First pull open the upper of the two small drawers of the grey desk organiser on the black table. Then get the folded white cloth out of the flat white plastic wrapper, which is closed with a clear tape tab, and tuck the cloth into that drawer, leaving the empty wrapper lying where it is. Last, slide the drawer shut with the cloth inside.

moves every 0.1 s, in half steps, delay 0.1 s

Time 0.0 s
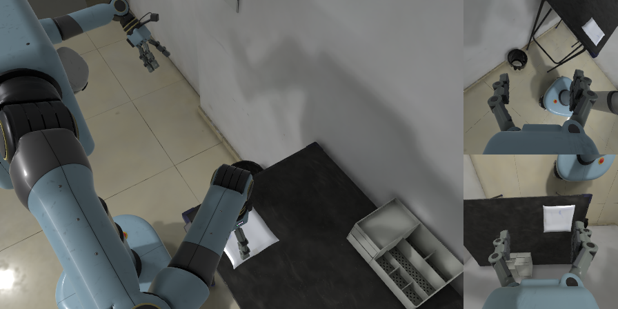C554 R505717351500600501445500583104e472642280 L442742529563567461475470408104e346694499

hold
R500502500e500504500 L500502500
R500510500e500510500 L500512500e500512500
R500522500e501520501 L500522500e500524500
R500534500e503530500 L500532500e499534501
R500544500e497548500 L500542500e500542500
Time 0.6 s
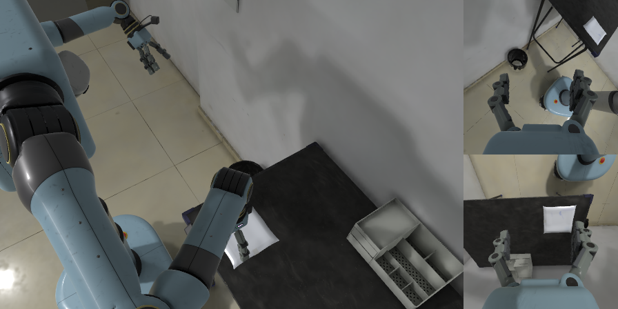C554 R505720351500600501445500583104e472645280 L442746529563567461475470408104e347697499

R500552500e489572500 L499552499e503544497
R500550500e490568502 L499550499e503544497
R500544500e499546501 L500544500e500542500
R500540500e506532500 L500540500e499542501
R497540500e506530500 L500540500e499542501
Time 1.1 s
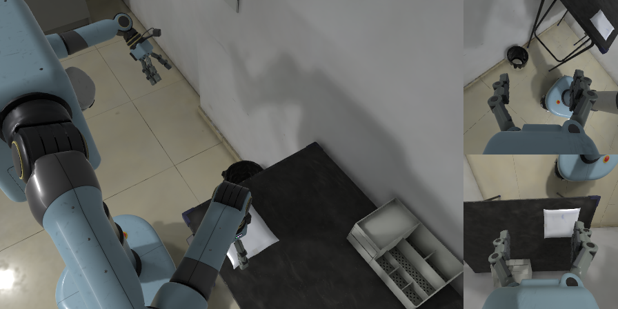C554 R505734351500600501445500583104e471661280 L442760529563567461475470408104e347710498

R499542499e503536500 L500542500e500542500
R500538500e506528500 L500540500e499540501
R500538500e507528501 L499540499e499540501
R500538500e508524500 L497538500e499540501
R500540500e516508501 L499538501e499540501
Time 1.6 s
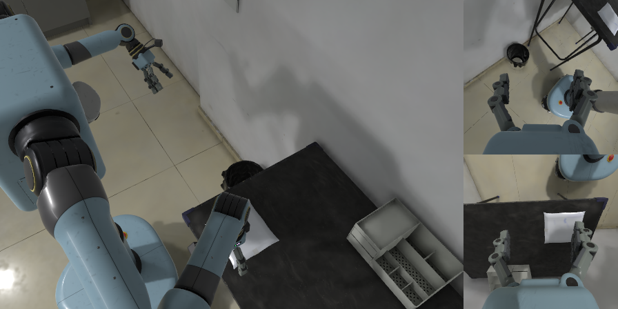C554 R505744351500600501445500583104e472668280 L442770529563567461475470408104e347719499

R499544501e530474506 L500542500e499542501
R499546501499500501500e530478509 L500544500e500544500
R499548501e517512508 L500546500e499544501
R499550501497500503500e506540503 L500546500e499544501
R497550500e506540503 L499544499e499544501
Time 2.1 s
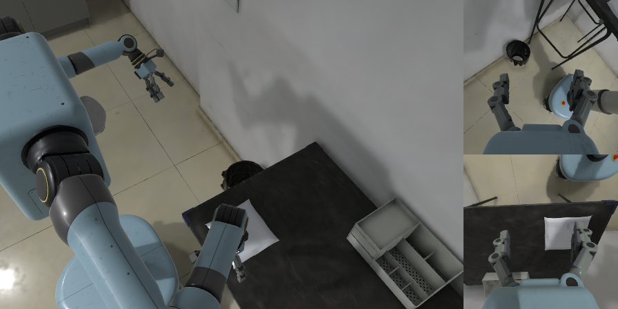C554 R504757351500600501445500584104e477668282 L442782529563567461475470408104e346731499

R500542500497500503500e514520508 L500536500e496542504
R499532501e517510511 L500528500e494536506
R500518503e510510507 L500516500e496522504
hold
hold
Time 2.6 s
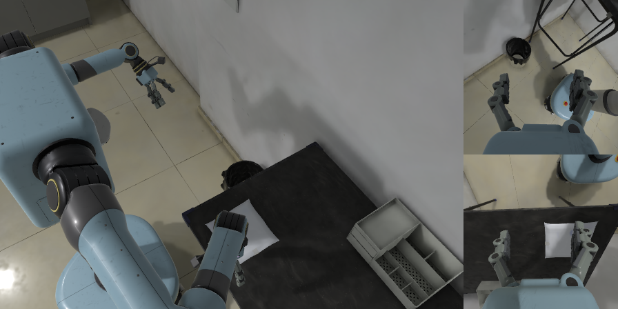C554 R504765351499600499445500584104e481675283 L442789529563567461475470408104e345741500

L500500500
hold
hold
R526504505504498484472e509484505
R553504511506496470500e513474510
R563502515508492466500e510482507
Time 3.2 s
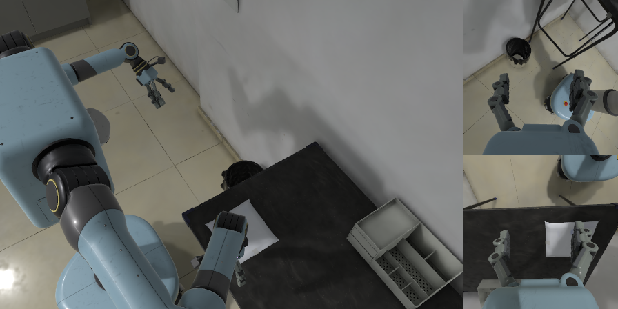C554 R506766351503600500445501583103e481674284 L442789529563567461475470408104e346741500

R563500515509490464500e506498506
R561498514509490464500e500502500
R563496513509488464500e487524490
R563496513509486464500e476544482
R561494511509486464500e480536486
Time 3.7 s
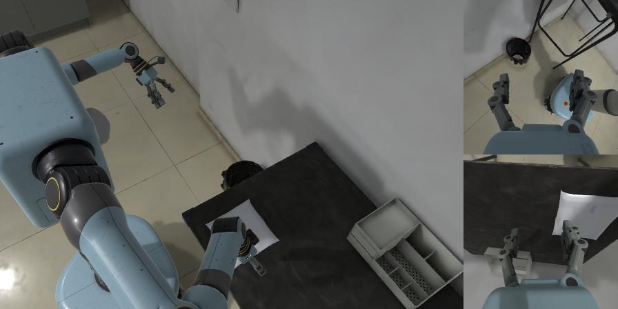C554 R525765355536593510440515578076e480675283 L442789529563567461475470408104e346741500

R558496511511488466500e483530489
R557496513512486464500e468550484
R553496514512486464500e451578481
R550496512512488464500
R550498512509490464500
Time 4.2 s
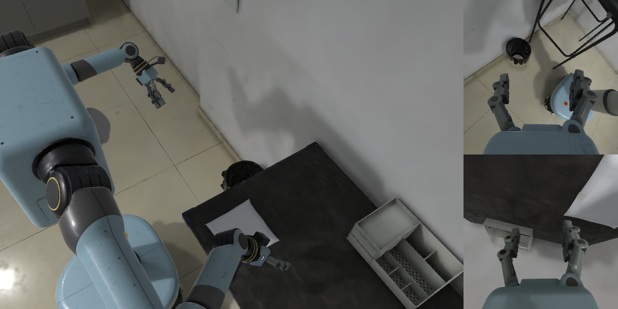C554 R540764358561576524437527573076e471690279 L442789529563567461475470408104e346741500

R550496512508490463500
R547496512503492462500
R546496510499494460500
R546498510495494462500
R547498509493496463500
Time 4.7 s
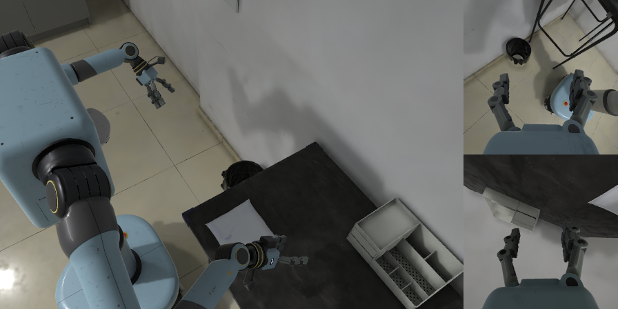C554 R553763361580551532443545569076e456717284 L442789529563567461475470408104e346741500

R547498509491498463500
R548498510488498464500
R551498510485498464500
R555498511484498465500
R561500514482496466500
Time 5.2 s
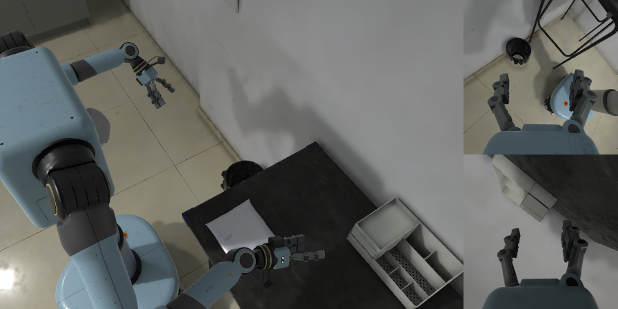C554 R565763363591529530458566562076e451733296 L442789529563567462475470408104e346741500

R567502517482492469500
R570506517481488476500
R571510518481484485500
R570512517477480492500
R568516515472478498500
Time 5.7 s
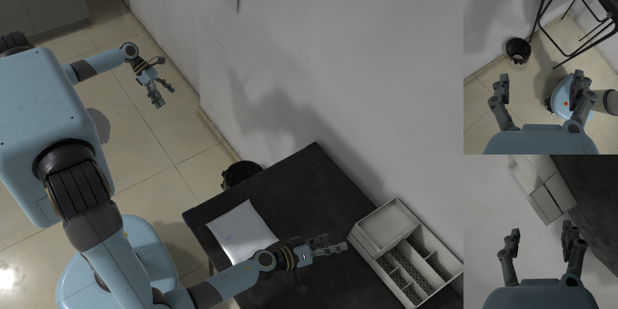C554 R585764368592512537471585544076e462741315 L442789529563567462475470408104e346741500

R563518513469480498500
R554520510469482501500
R544520509466482504500
R537520508466484504500
R528520505468484505500
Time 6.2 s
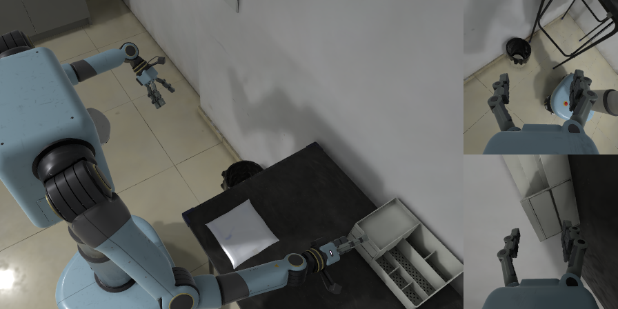C554 R599768371585522547467593516076e474738324 L442789529563567462475470408104e346741500

R521518504466484506500
R517514502466484506500
R513512501466484506500
R506510500475490503500
hold
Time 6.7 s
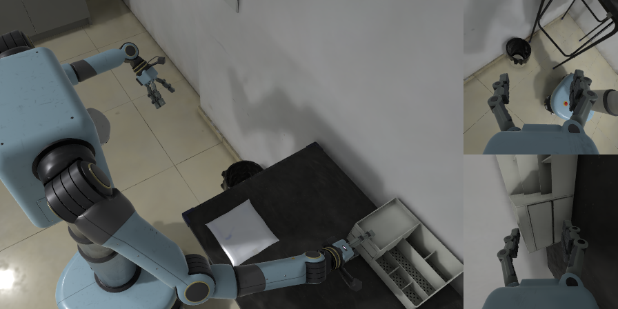C554 R605773372576541550463591481076e483733330 L442789529563567461475470408104e346741500

R500500500499498501500
R500498500
R500498500500500500500
hold
hold
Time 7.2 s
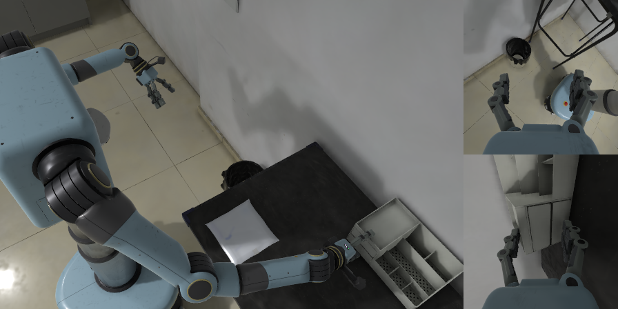C554 R605773372575544549463590476076e484733330 L442789529563567461475470408104e346741500

R501498501
R504496504
R509496505
R509496505
R509496505500498500500
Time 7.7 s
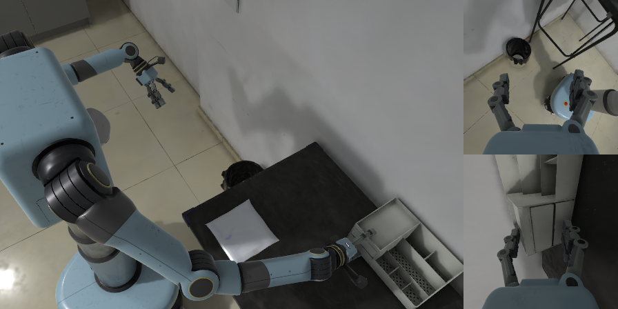C554 R606773373575544549463590476076e485732331 L442789529563567461475470408104e346741500

R509494505
R510496507
R509498505
R509498505
R509500505
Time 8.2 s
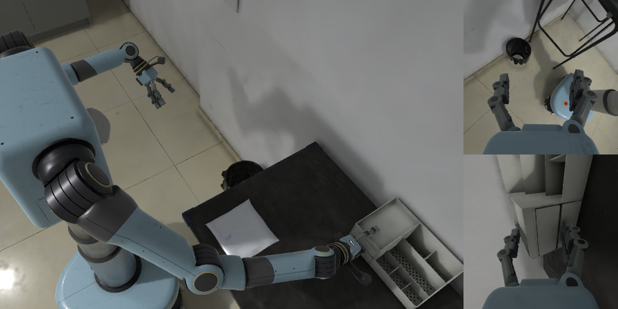C554 R609772375575544550463590476076e488731335 L442789529563567461475470408104e346741500

R510500507
R510500507
R509500505
R497498500
hold
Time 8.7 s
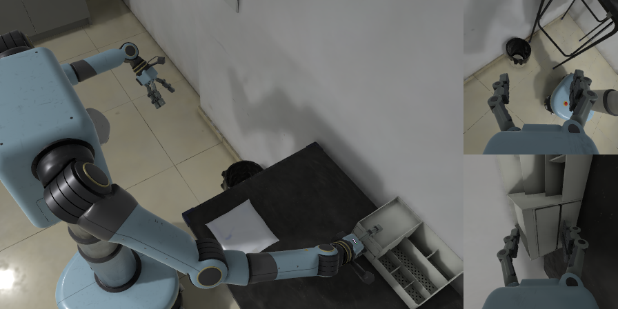C554 R610772376575544550463590476077e490729338 L442789529563567461475470408104e346741500

hold
R500498500
hold
hold
R500496500
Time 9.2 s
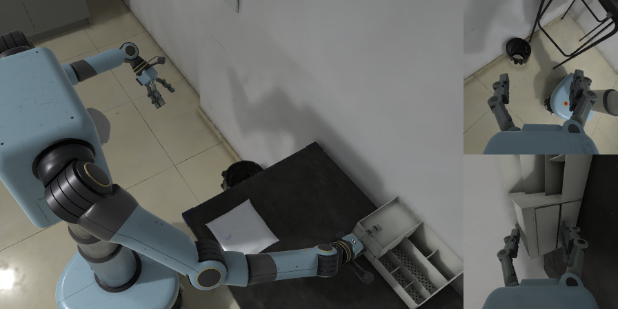C554 R610772376575544550463590476076e490729337 L442789529563567461475470408104e346741500

R501494501
R501492501
R501490501
hold
R500492500
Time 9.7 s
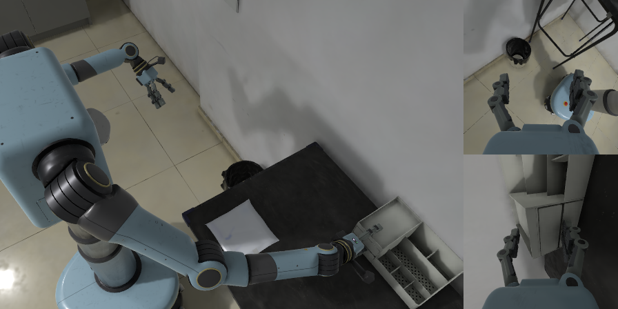C554 R610771376575544550463590476077e490729337 L442789529563567461475470408104e346741500

R500492500
R500492500
R500494500
R500494500
hold
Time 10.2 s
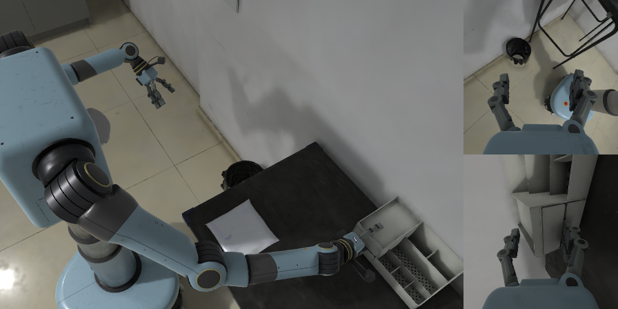C554 R610769376575544550463590476077e490729336 L442789529563567461475470408104e346741500

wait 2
R500498500
R499498499
hold
R496498499
hold
R497500497
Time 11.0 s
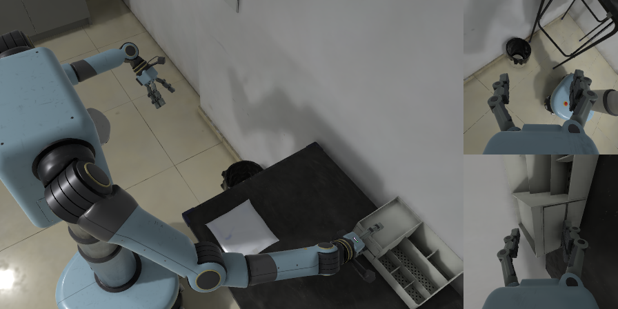C554 R610769376575544550463590476076e489730335 L442789529563567461475470408104e346741500

R497498497
hold
R496498499
hold
R497500497
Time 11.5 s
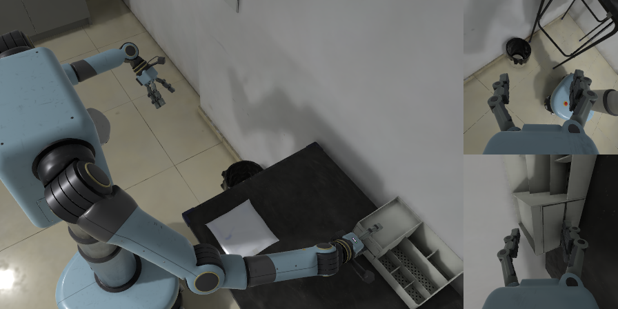C554 R609769375575544550463590476076e489730334 L442789529563567461475470408104e346741500

hold
R499498499
hold
hold
hold
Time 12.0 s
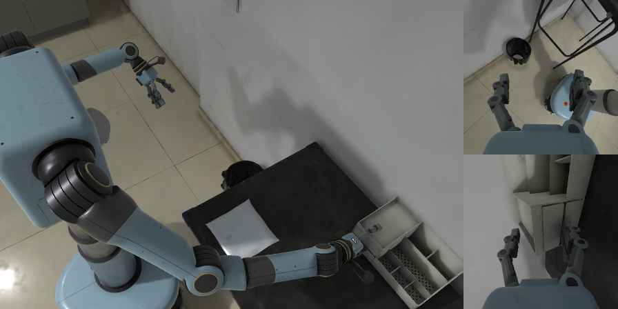C554 R609769375575544550463590476076e488730334 L442789529563567461475470408104e346741500

R497506500504498493500
R493512499510498484500
R493516496511500483500
R496512496511502483500
R501504499
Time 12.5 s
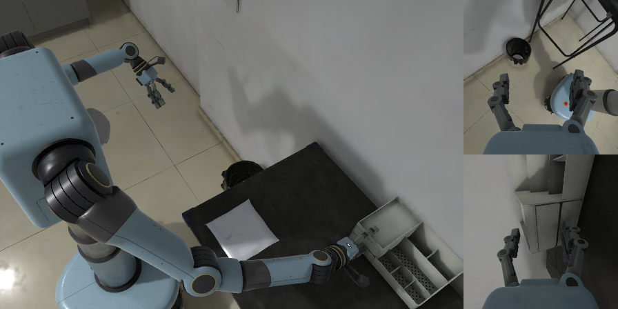C554 R608771374578533553473594482076e487732334 L442789529563567461475470408104e346741500

R506498503
R506492506
R503492503
R501490501
hold
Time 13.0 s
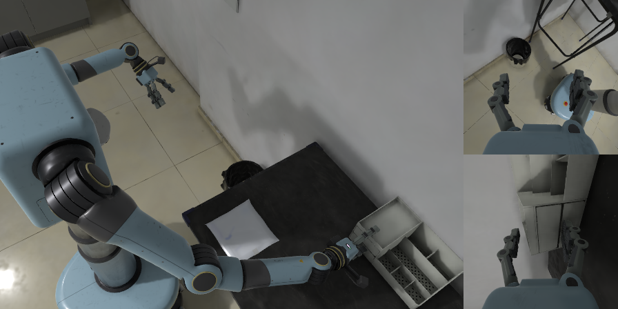C554 R609770375580530553475595483077e487732335 L442789529563567461475470408104e346741500

R500492500
R500492500
R500492500
R500494500
hold
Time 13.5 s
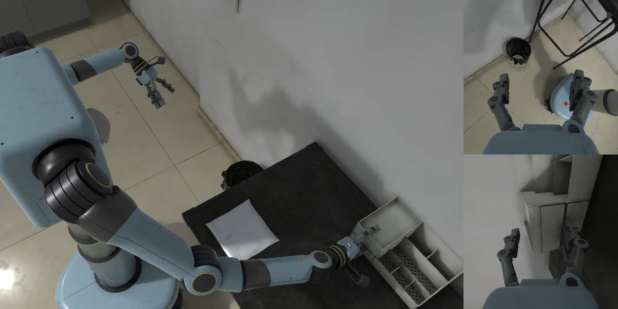C554 R609769375579530553475595483077e487732334 L442789529563567461475470408104e346741500

hold
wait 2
R499498501
R497498500
hold
R497498497
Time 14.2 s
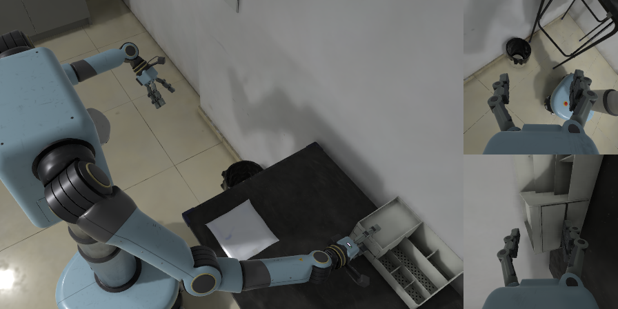C554 R609769375580530553475595483076e486732334 L442789529563567461475470408104e346741500

hold
R496500499
R496500499
R497498497
R497498497
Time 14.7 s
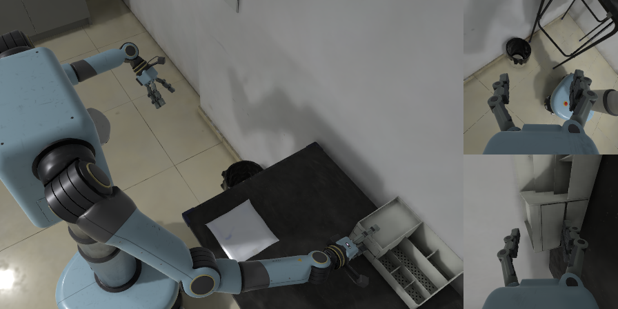C554 R608769375580530553475595483076e486732333 L442789529563567461475470408104e346741500

R497498497
R499498499501500499500
R499498499
hold
hold
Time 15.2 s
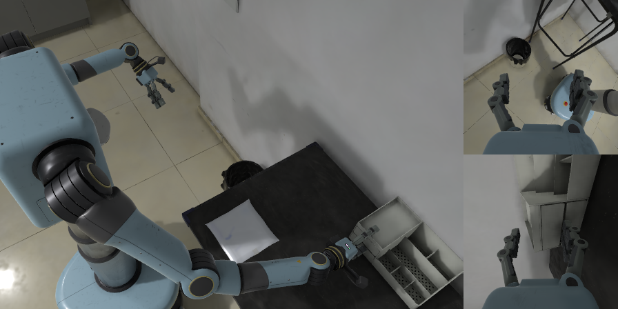C554 R608768374580529553476596484076e485733332 L442789529563567461475470408104e346741500

hold
R500504500
R500508500
R501510501
R504508501
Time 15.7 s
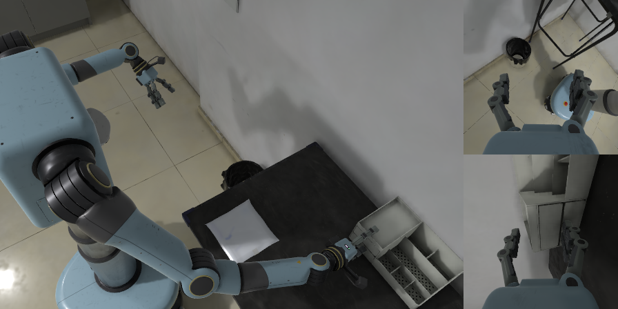C554 R608770374580529553476596484076e485733333 L442789529563567461475470408104e346741500

R506504503
R504500504
R503494503
R501492501
R501492501
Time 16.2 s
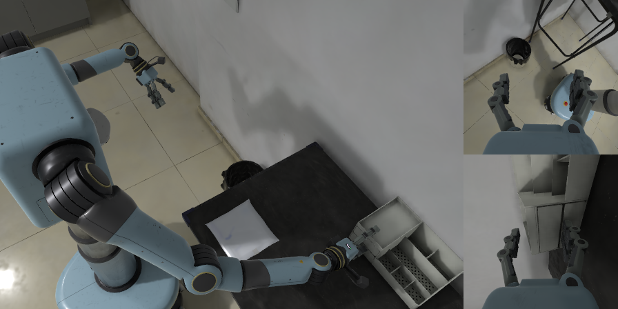C554 R609770375580529553476596484076e487732335 L442789529563567461475470408104e346741500

R501492501
R501492501
R500494500
R500492500
R500492500
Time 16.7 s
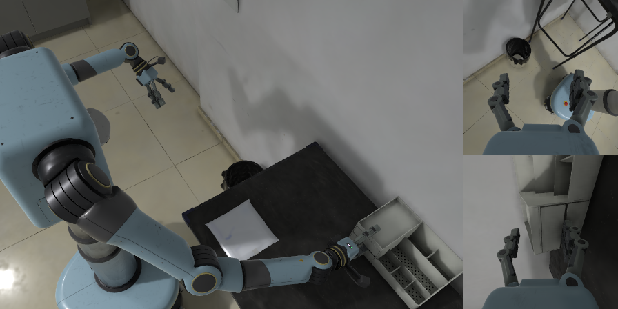C554 R609769375580529553476596484077e487732334 L442789529563567461475470408104e346741500

hold
hold
R499496501
R497496500
R496496499503500497500
